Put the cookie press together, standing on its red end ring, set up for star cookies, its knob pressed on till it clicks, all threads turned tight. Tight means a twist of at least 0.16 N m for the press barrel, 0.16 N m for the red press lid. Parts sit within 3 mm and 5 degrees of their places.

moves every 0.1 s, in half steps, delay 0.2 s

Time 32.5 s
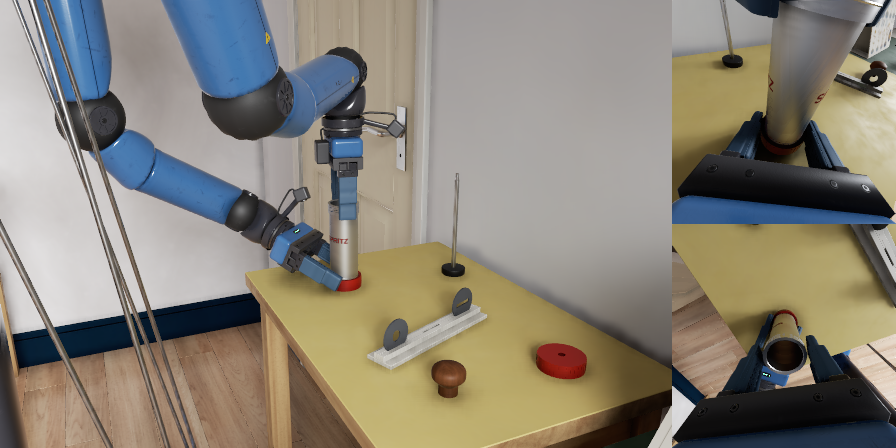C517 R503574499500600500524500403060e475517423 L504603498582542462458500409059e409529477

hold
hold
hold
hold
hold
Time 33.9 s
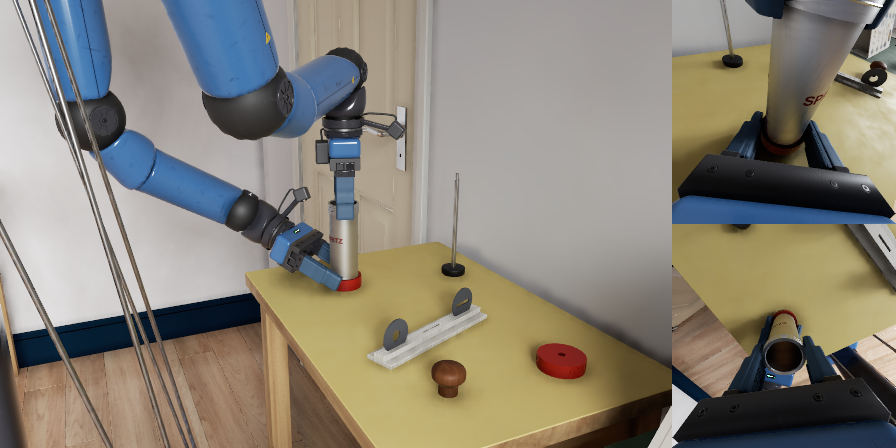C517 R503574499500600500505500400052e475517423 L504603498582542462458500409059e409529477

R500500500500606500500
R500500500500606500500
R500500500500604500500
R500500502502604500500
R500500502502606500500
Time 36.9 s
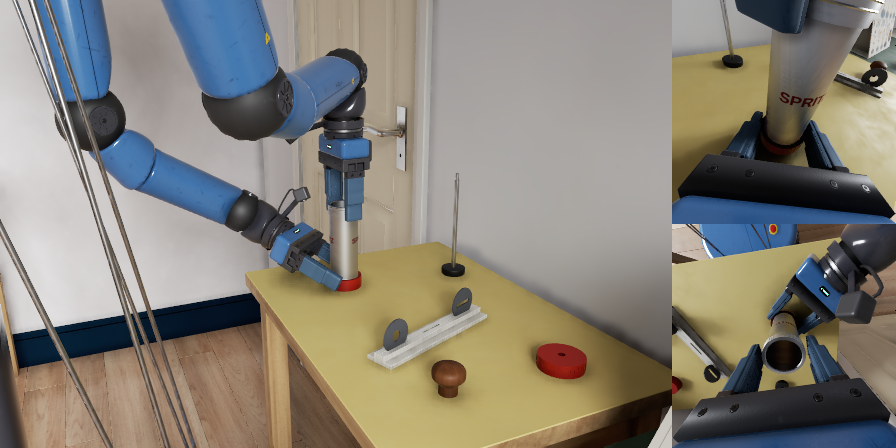C517 R503575498500600500448500585061e475517423 L504603498582542462458500409059e409529477

R500500500500400500500
R500498500500398500500
R500498500500398500500
R500500500500398500500
R498500500500398500500
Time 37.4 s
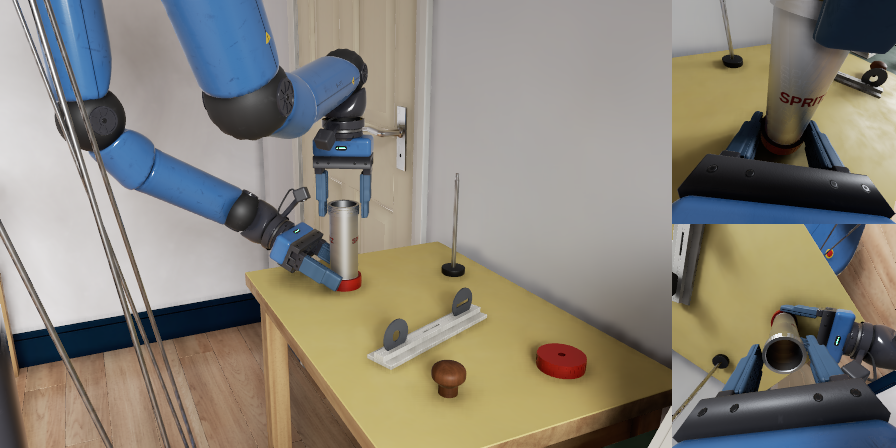C517 R503575499500600500400500505061e476517424 L504603498582542462458500409059e409529477

R498500500500400500500
R500498500500400500500
R500498498500400500500
R500500498502412500500
R500500500502428500500
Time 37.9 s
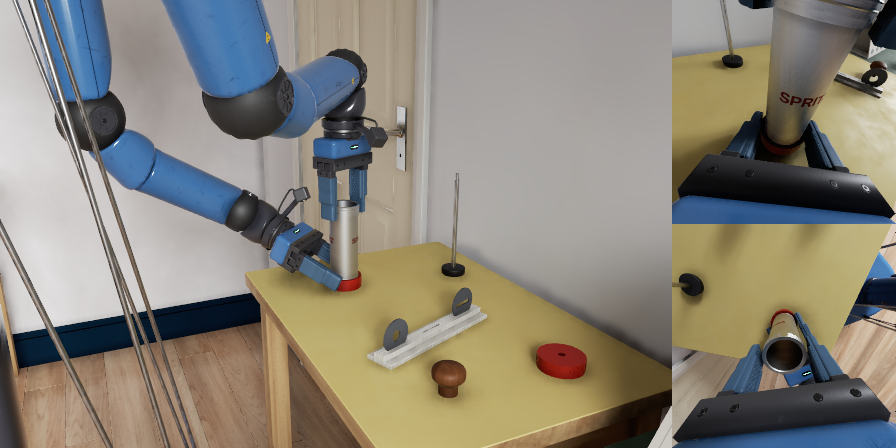C517 R502575499500600500439499421061e475517424 L504603498582542462458500409059e409529477

R500500500500458500500
hold
hold
R500498500500500500484
hold
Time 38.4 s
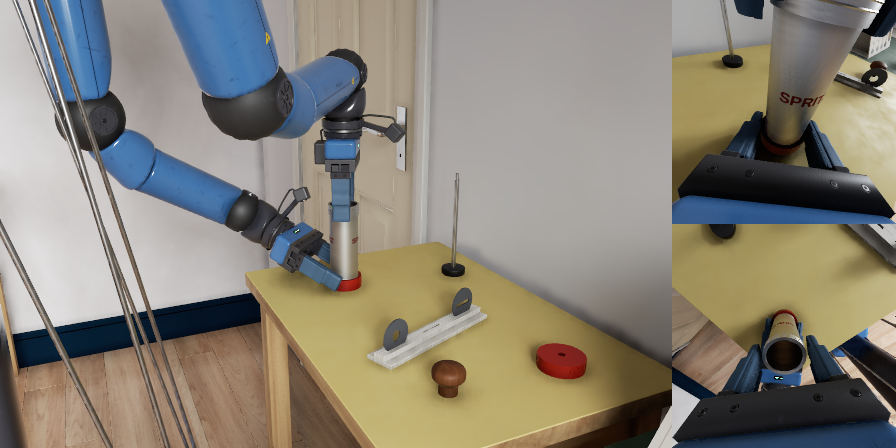C517 R502575499500600500488500401061e475517423 L504603498582542462458500409059e409529477

hold
R500500500
hold
hold
R500500500500506500500
R500500500500538500500
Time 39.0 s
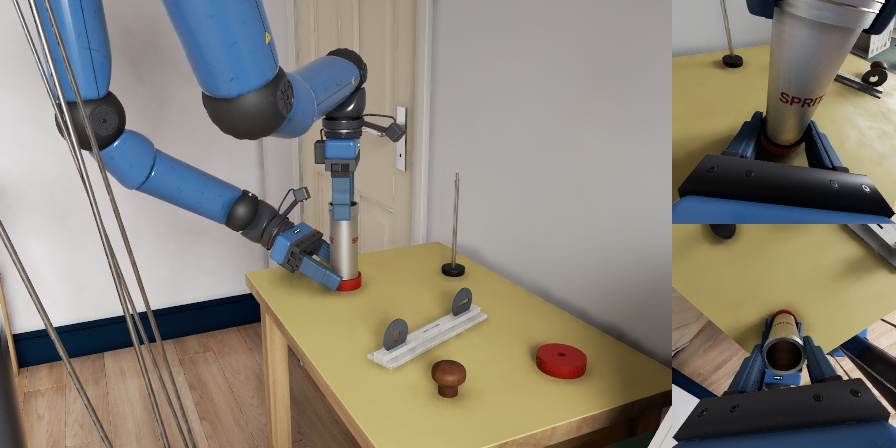C517 R502575499500600500488500401052e475517424 L504603498582542462458500409059e409529477

R500500500500572500500
R500500500500592500500
R500500500500602500500
R500500500500604500500
R500500500500604500500
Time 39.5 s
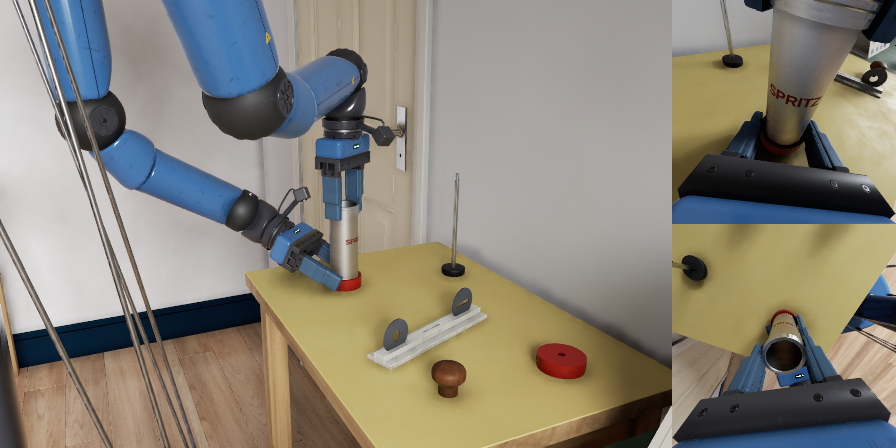C517 R503575498500600500436500423052e475517423 L504603498582542462458500409059e409529477

R500500500500606500500
R500500500500606500500
R500500500500606500500
R500500500500606500500
R500500500500606500500
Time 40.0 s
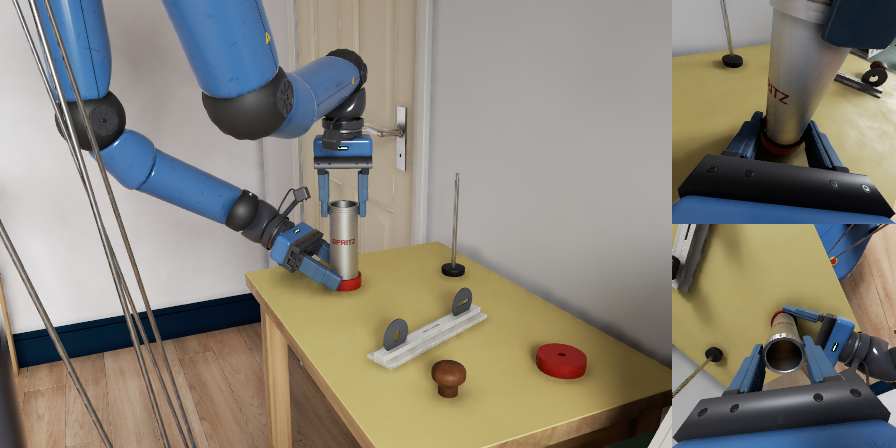C517 R502575498500600500401500513052e475517423 L504603498582542462458500409059e409529477

R500500500500604500500
R500500500500604500500
R500500500500606500500
R500500500500606500500
R500500500500604498500
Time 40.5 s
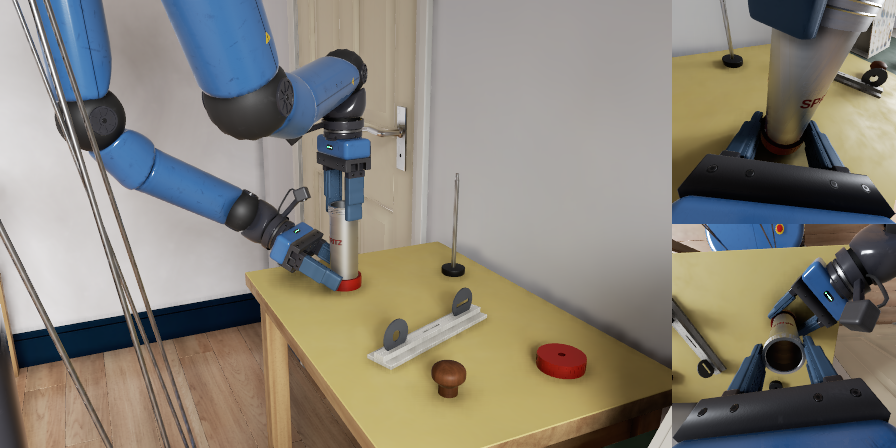C517 R502575498500600500458500591052e475517424 L504603498582542462458500409059e409529477

R500500500500604498500
R500500500500606500500
R502500500502606500500
R500500500502604500500
R500500500500592500500
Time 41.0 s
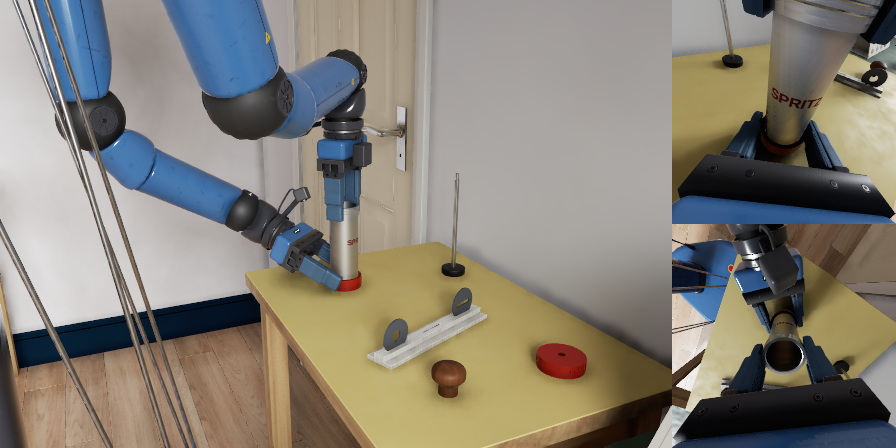C517 R502575498500600500554501584052e475517424 L504603498582542462458500409059e409529477

R500500502500576498500
R500500500500546498500
R500500500
hold
R500500500500500500504
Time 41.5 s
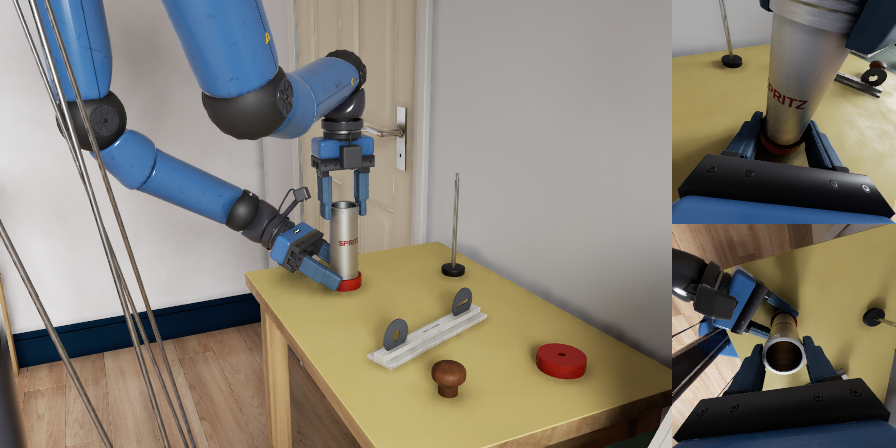C517 R502575499500600500594500534052e475517424 L504603498582542462457500410059e410529477

R500500500500500500510
hold
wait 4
R500500500500500500482
hold
hold
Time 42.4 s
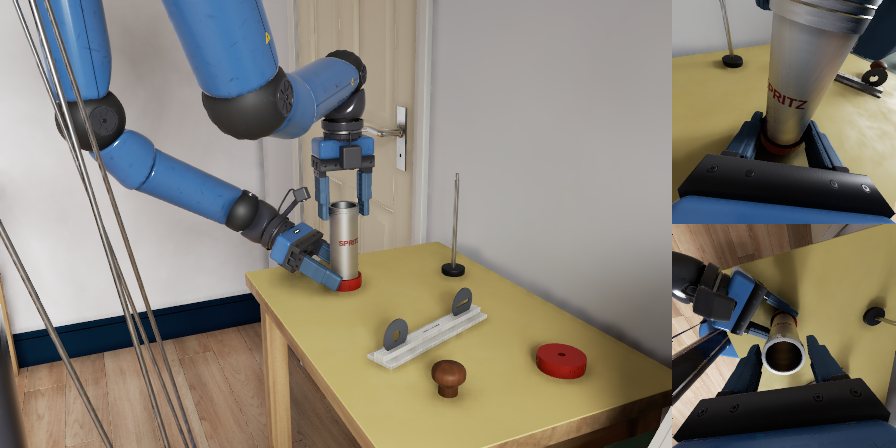C517 R502575499500600500594500534062e475517424 L504603498582542462458500409059e409529477

hold
hold
hold
R500498500502516500500
R500498500502544500500
R502498500500550500500
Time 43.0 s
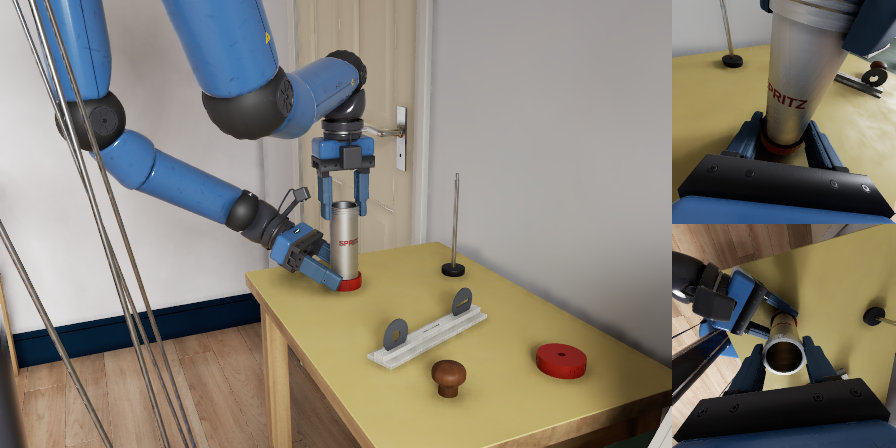C517 R502575499500600500594500534051e475517424 L504603498582542462458500409059e409529477

R502500500500528500500
hold
hold
R500500500500504498510
hold
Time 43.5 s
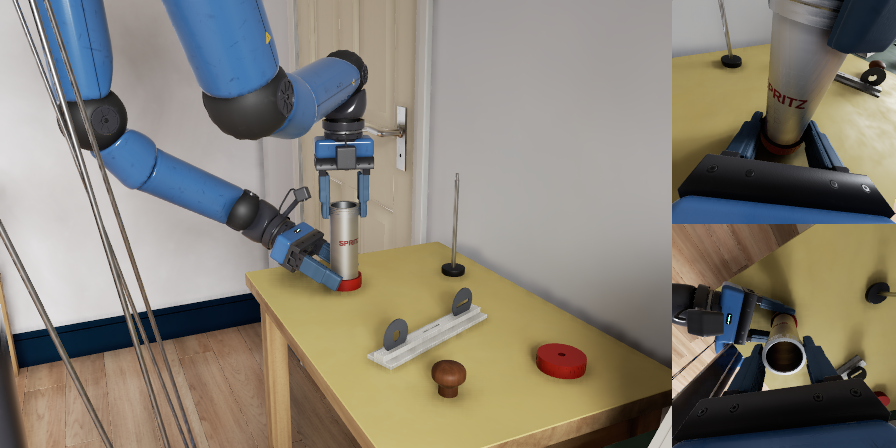C517 R503575499500600500600500510052e476517423 L504603498582542461457500410059e410529477

R500500500500502500500
hold
hold
hold
R498478498
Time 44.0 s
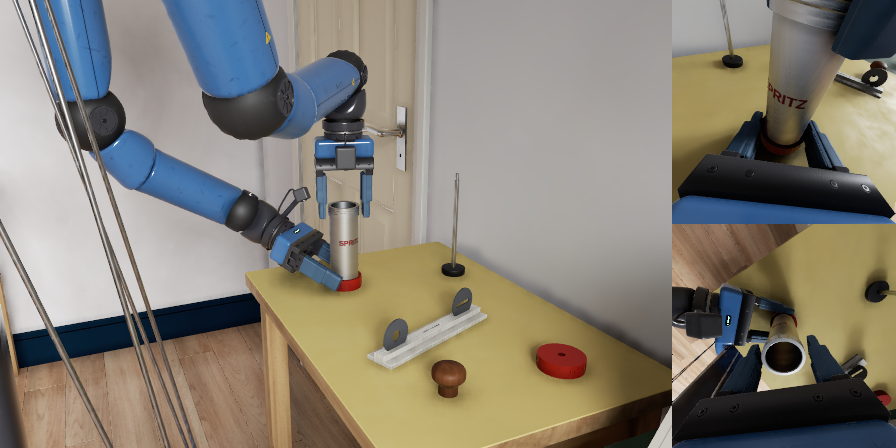C517 R503575499500600500600500508062e475517424 L504603498582542462458500409059e409529477

R502458500502500498497
R522448502510508495500
R546450501521516492500
R569458503533522488495
R583468503541526487490
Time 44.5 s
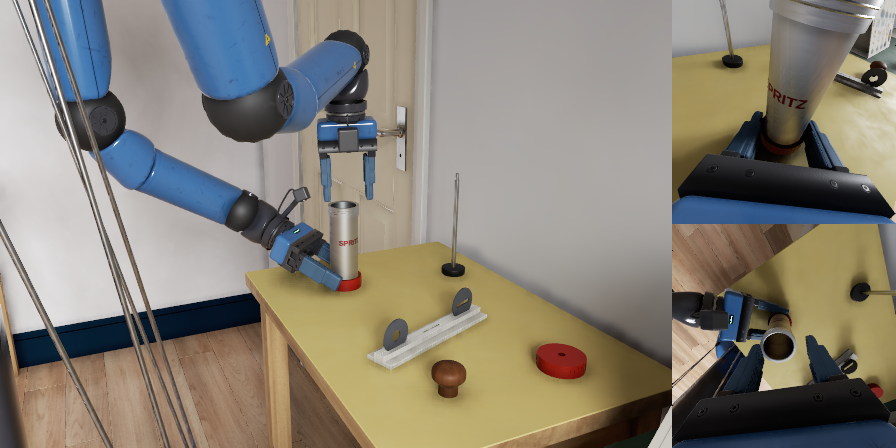C517 R504568499502600503600498506059e476518422 L504603498582542462458500409059e409529477

R587474505545528487500
R587478506545528489495
R589480508547528493500
R589484508548526495496
R586488513546522495500
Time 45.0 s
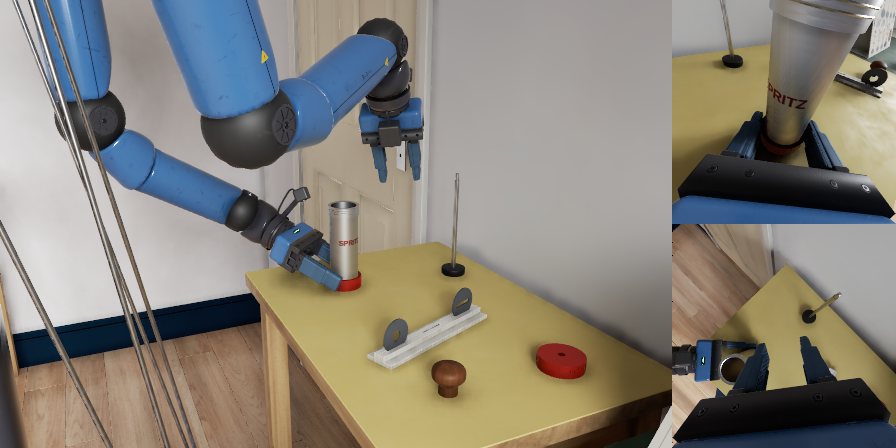C517 R529558500519589541597490476044e477523410 L504603498582542462458500409059e409529477

R578496516542520495500
R556506518530514497500
R532514519514506498500
R514510515506502499500
R505504506502500500500
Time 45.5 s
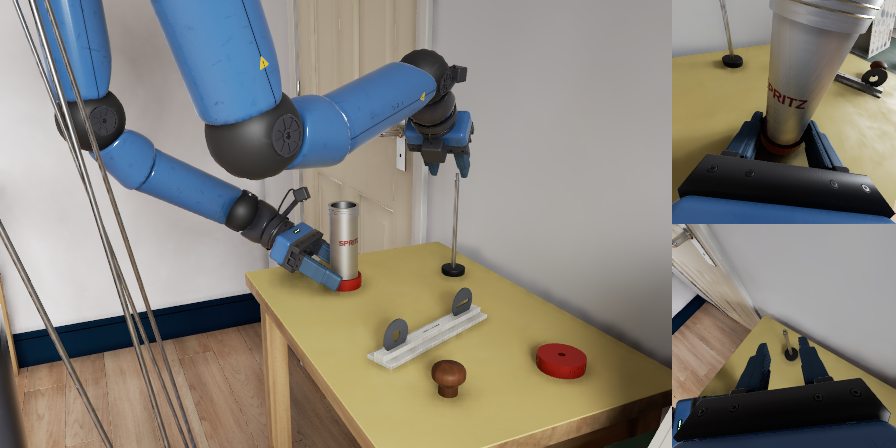C517 R549557504531569565590499457040e479524404 L504603498582542462458500409059e409529477

hold
hold
R501510510
R506522521
R509526525
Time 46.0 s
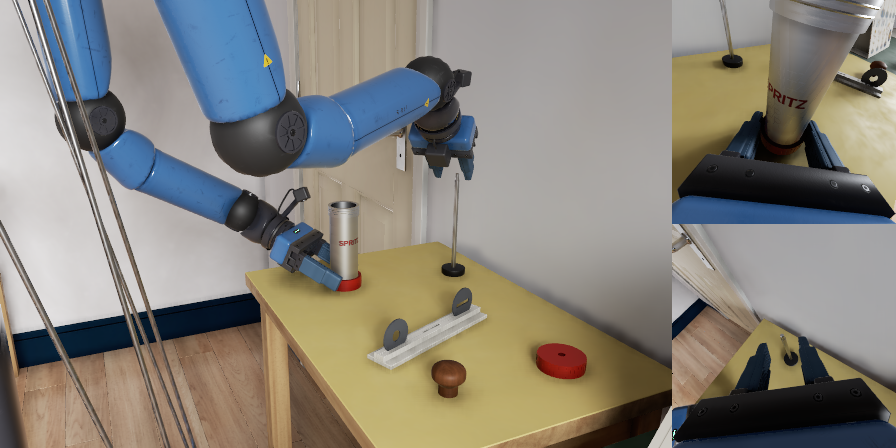C517 R550558505532568566590500457040e480524405 L504603498582542462458500409059e409529477

R509524525
R508522521
R508516517
R505510510
hold
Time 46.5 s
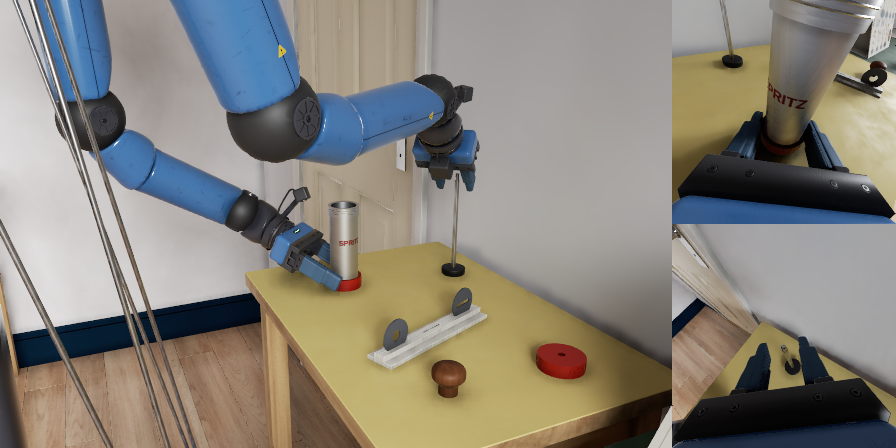C517 R553565512531568566590500457040e484521410 L504603498582542462458500409059e409529477

hold
R500500498500500500460
hold
hold
hold
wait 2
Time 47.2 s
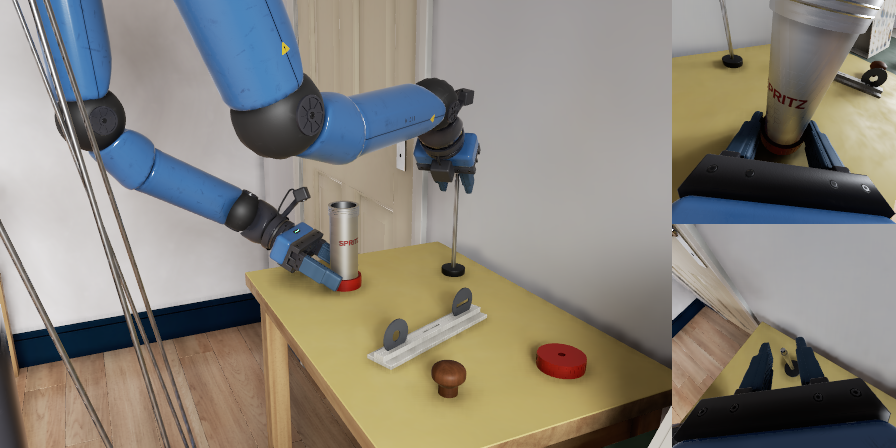C517 R553566512532568566590500457027e485520412 L504603498582542462458500409059e409529477

hold
hold
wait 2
R500478500
R496454500
R481434496500496500500
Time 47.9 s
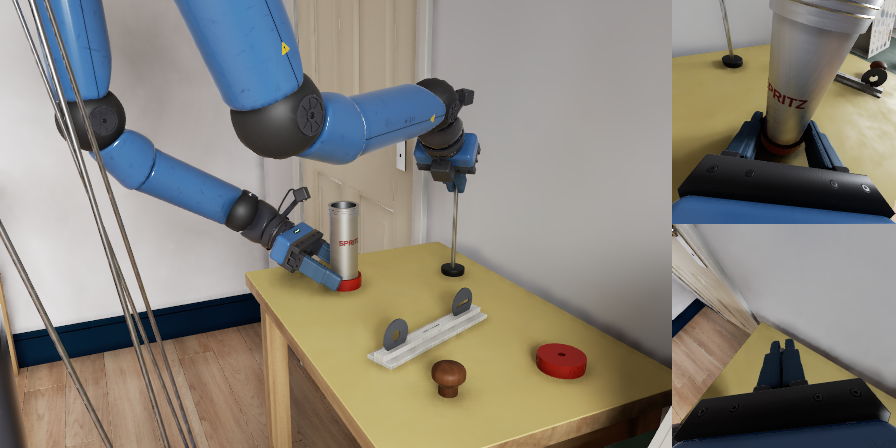C517 R553566512531568566590500457006e485520412 L504603498582542462458500409059e409529477

R463424492500492500500
R444418488500486500500
R430418484500482500500
R422420482500480500500
R420424483500478500500
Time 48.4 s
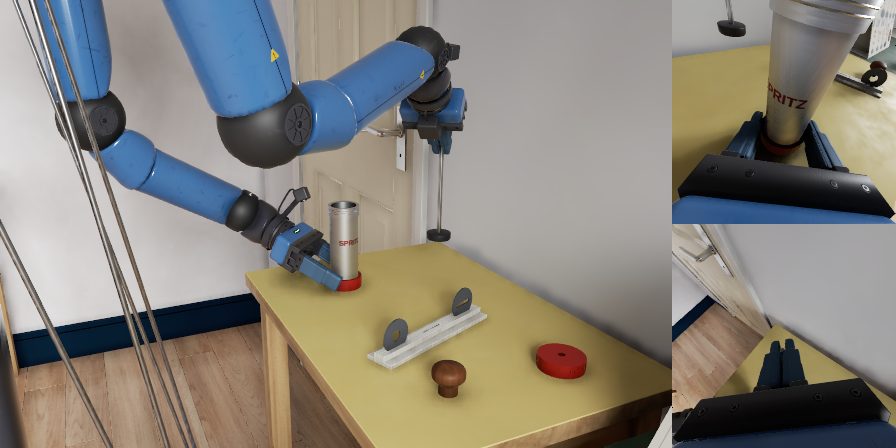C517 R546549511528569567593500462006e481522409 L504603498582542462458500409059e409529477

R418426483502478500500
R413430481502478502500
R411434480500478502500
R407444478500478500500
R411476480500480500500
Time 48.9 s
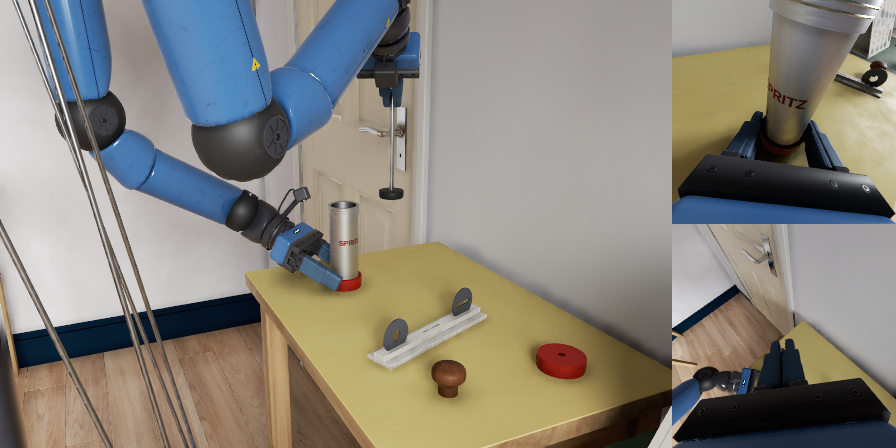C517 R521526505513568572598500483006e476525405 L504603498582542462458500409059e409529477

R422512482500484500500
R451532489500490500500
R481536496500494500500
R498524498
R502508500
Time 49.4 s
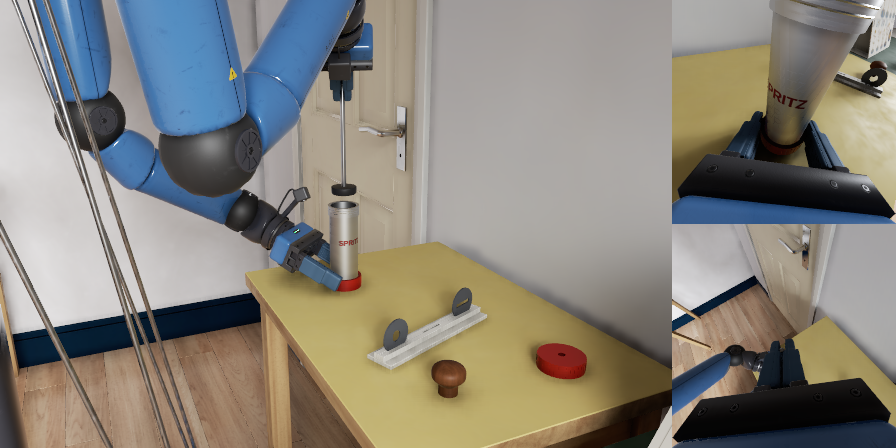C517 R502526501503569573600499496006e469527398 L504603498582542462458500409059e409529477

hold
hold
R500504500
R500508500
R500510500
R500510500
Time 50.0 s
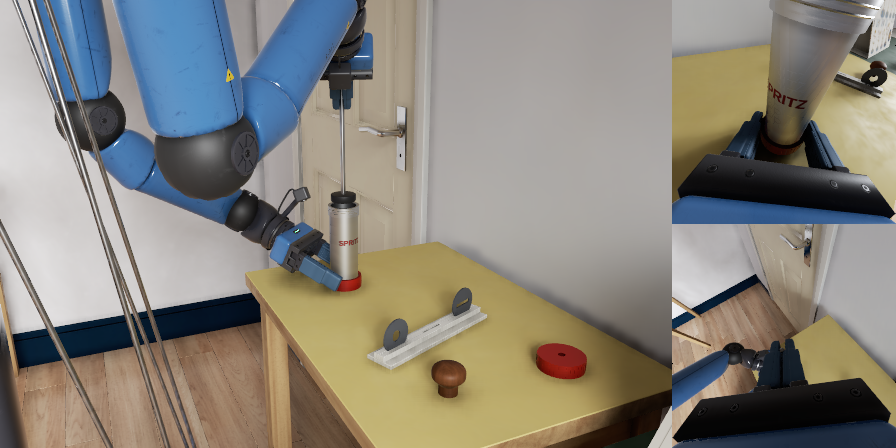C517 R502528501502569573600500497006e468527397 L504603498582542462458500409059e409529477

R500510500
R500510500
hold
R500506500
hold
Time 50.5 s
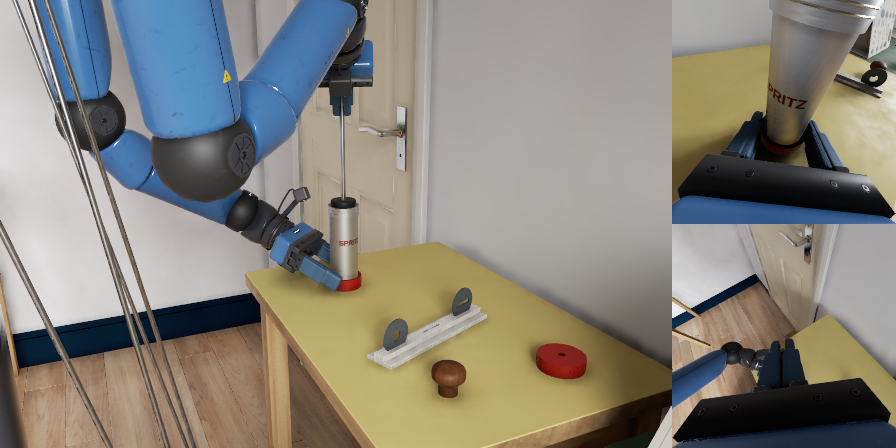C517 R502530501502569573600500497006e468528396 L504603498582542462458500409059e409529477

hold
R500524500
R500544500
R500560500
R500570500
R500576500
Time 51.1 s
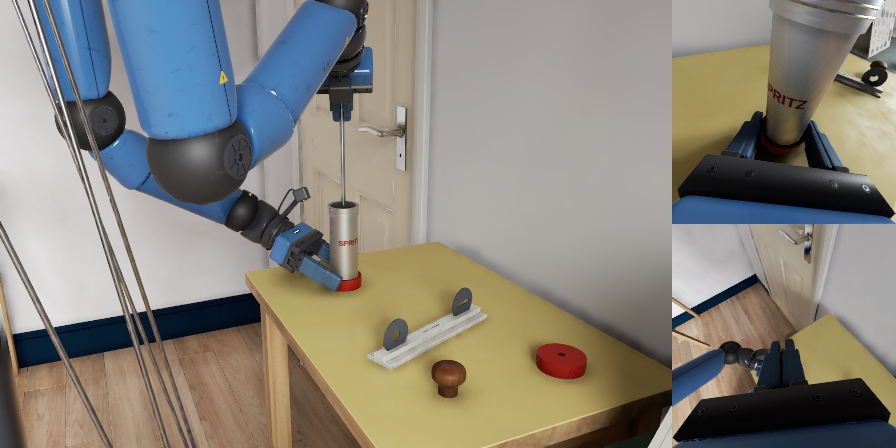C517 R502533501502568573600500497006e467528394 L504603498582542462458500409059e409529477

R500576498
R500574498
R502574498
R500572498
R500568498
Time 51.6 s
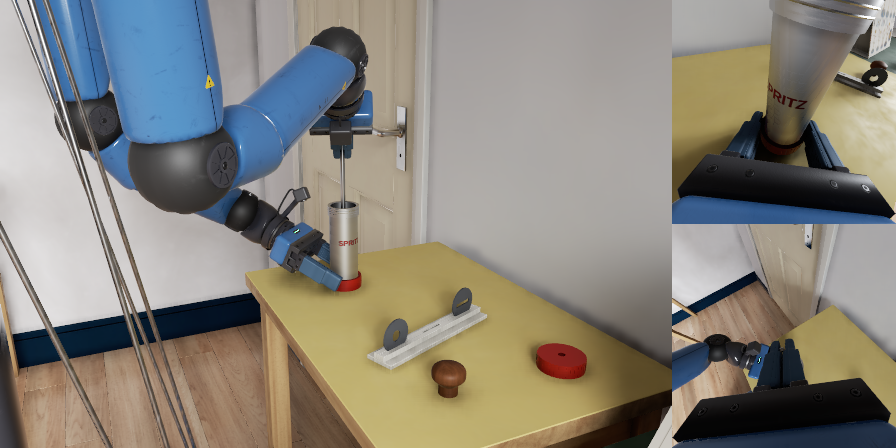C517 R502549501502567574600499497006e464529389 L504603498582542462458500409059e409529477

R500556498
R500544498
R500536498
R500534498
R500526496
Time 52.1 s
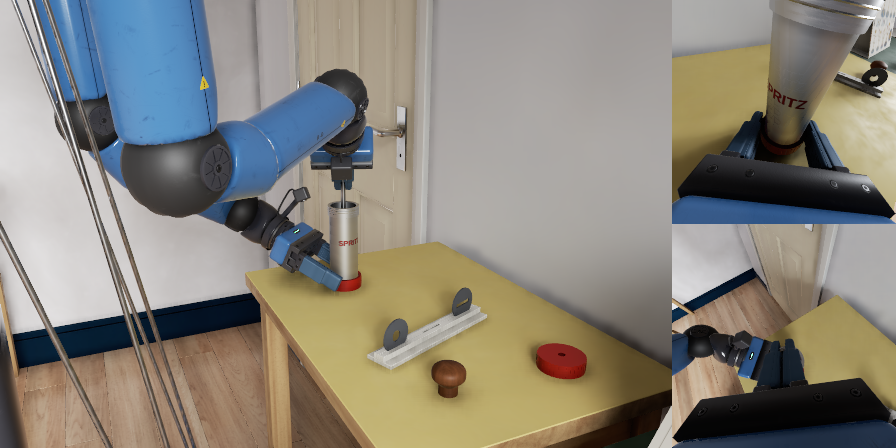C517 R502562501502568574600500497006e464529388 L504603498582542462458500409059e409529477

R500518496
hold
R500514498
R500512498
R500506498
R500502498496500500525
R500500498
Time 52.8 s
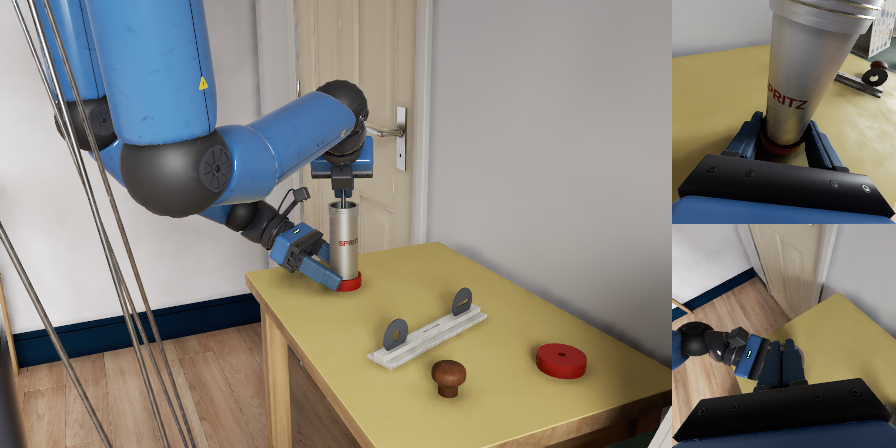C517 R502565501502567574600500497006e463529387 L504603498582542462458500409059e409529477

R500500498498500500500
hold
hold
hold
hold
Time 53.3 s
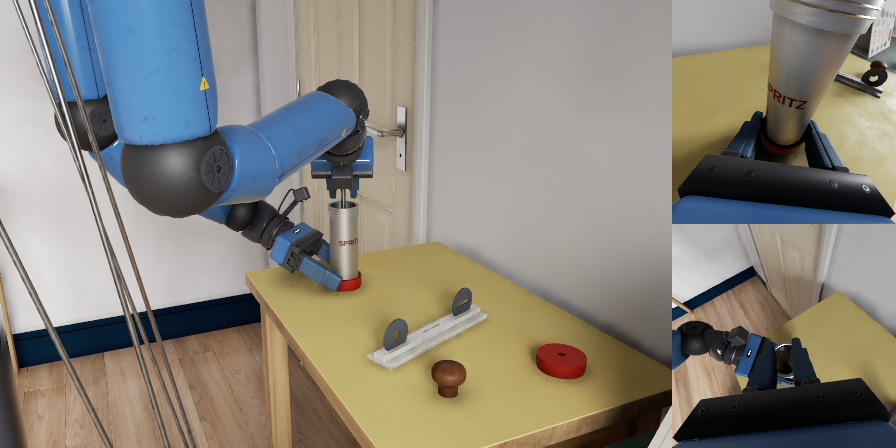C517 R502565501502568573600500497030e463529387 L504603498582542462458500409059e409529477

hold
R498484484
R500470464500498498500
R510472447496490486503
R521480437493480471506
R531496438485464451500
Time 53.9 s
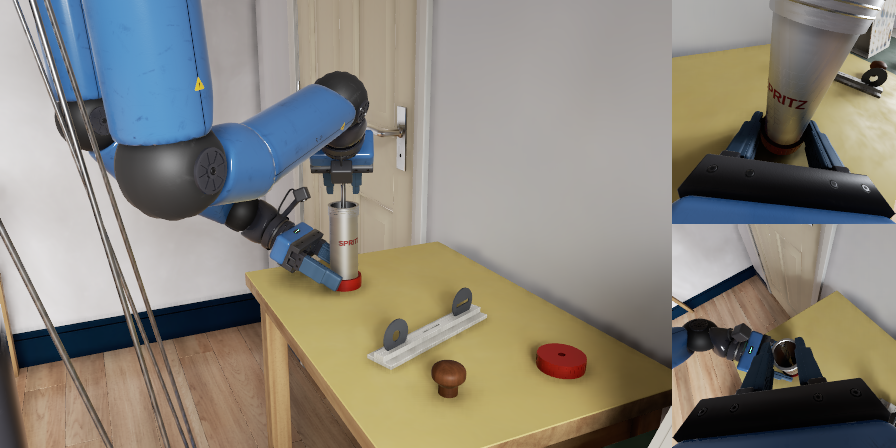C517 R502561497502568573600499498031e462529385 L504603498582542462458500409059e409529477

R538510443479448436503
R539516449476440430500
R535520454472438431504
R535518454470436431500
R537518454468436433504
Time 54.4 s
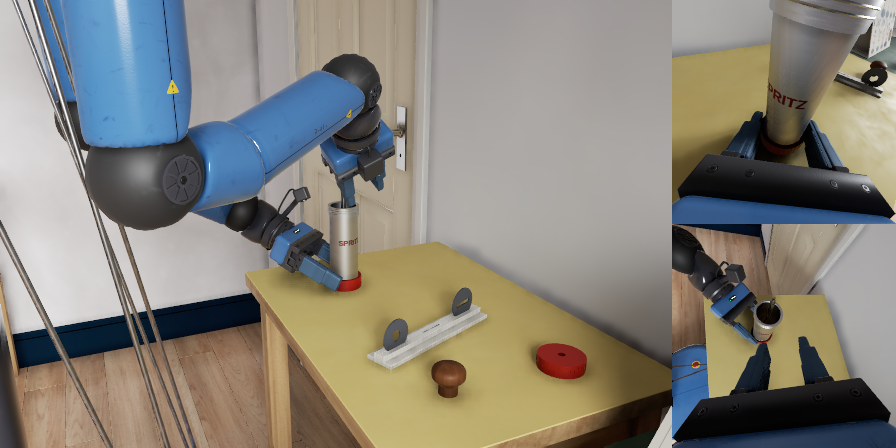C517 R511561481511576564582457538041e459529379 L504603498582542462458500409059e409529477

R537518456467434437500
R535520456463432440504
R537520456459432442500
R537520456458432444504
R538520458456430448500
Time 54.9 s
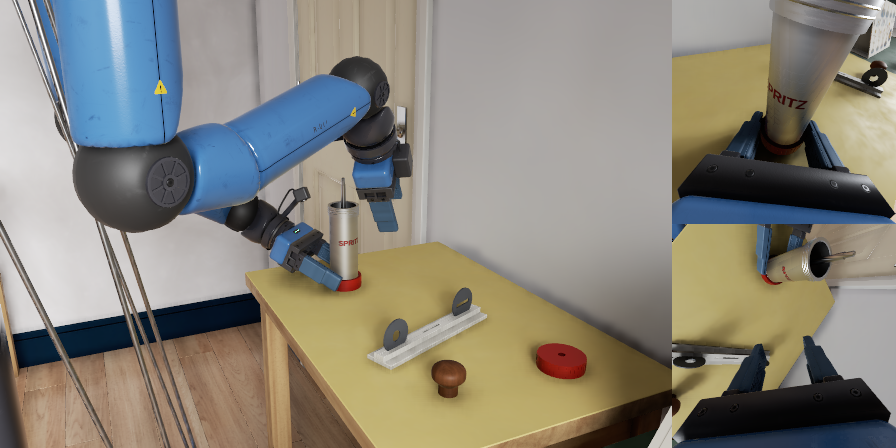C517 R521566468524583550508447584053e457529377 L504603498582542462458500409059e409529477

R538520458454430451504
R538520458453430453500
R538522458449430455504
R540520457447430458500
R540520459443430462503
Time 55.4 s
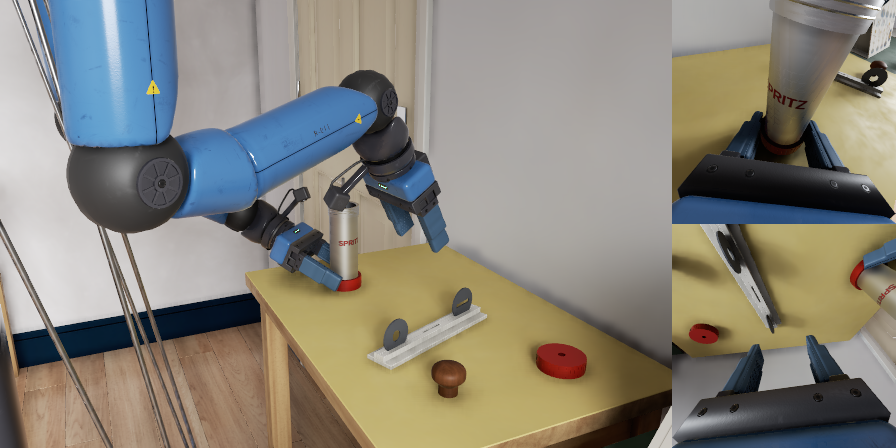C517 R531572456538586534435498576061e456529377 L504603498582542462458500409059e409529477

R538520460442430464500
R538522460440430466504
R538524460438430471500
R540522463437432473504
R540522463433434475500
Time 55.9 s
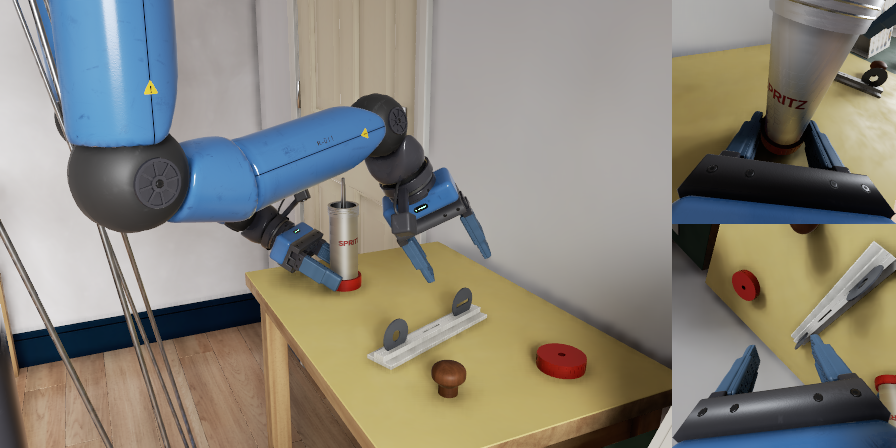C517 R542578444551584518414551506072e456529377 L504603498582542462458500409059e409529477

R538524464431434477504
R541526467430436482500
R541526469428438484503
R545530471430442488500
R547536473437448491500
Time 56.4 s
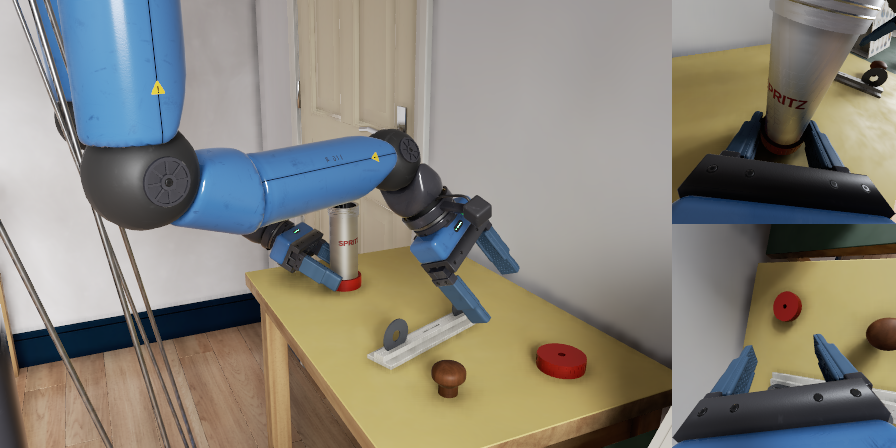C517 R553585434563578501448543426080e458529380 L504603498582542462458500409059e409529477

R542536481455464493500
R533530490475482497500
R518516496490494499500
hold
R498500500500500500500
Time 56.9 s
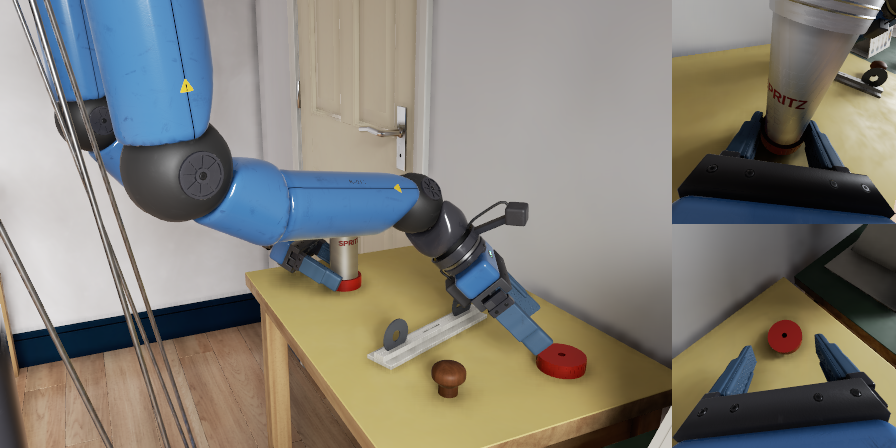C517 R565594428570571491486501401083e465529385 L504603498582542462458500409059e409529477

hold
R502502498
R514512496
R526522497
R530526497
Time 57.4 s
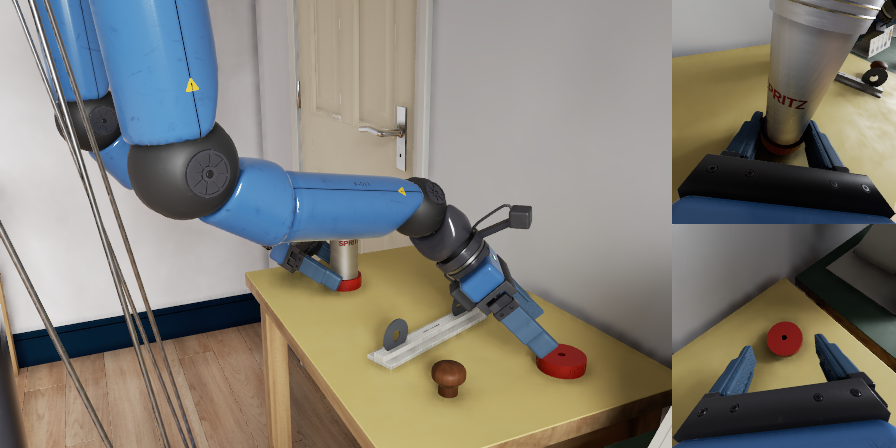C517 R566595428570571490487500401083e466529386 L504603498582542462458500409059e409529477

R526526497
R524524497
R522522498
R512512497
hold
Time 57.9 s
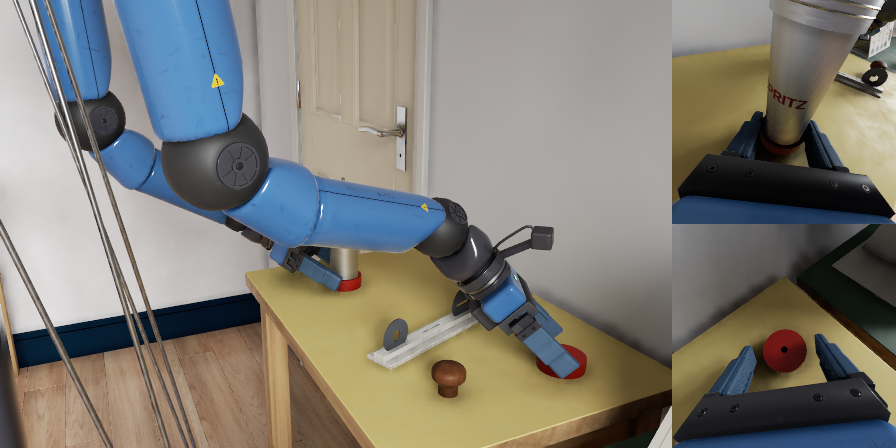C517 R573602427570571490487500401083e473528390 L504603498582542462458500409059e409529477

hold
R500500500500500500470
hold
hold
hold
